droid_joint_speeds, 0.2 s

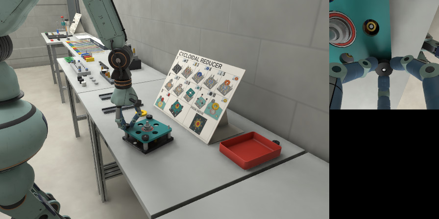R joints 37 35 122 9 19 169, 320 -249 869, 0 1 -100, -83 56 0, 21, tips 0 -19 146, 16 9 145, -16 9 146. Torso joints 318. Base. Camera -131 -946 1305, 62 67 -42, 73 -68 0

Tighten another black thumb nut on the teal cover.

[0.00, 0.00, 0.00, -0.02, 0.01, -0.67, 0.84, 0.000, -0.039, 0.011, 0.041, 0.023, 0.014, -0.048, 0.030, 0.019, 0.000, 0.000, 0.000, 0.00]
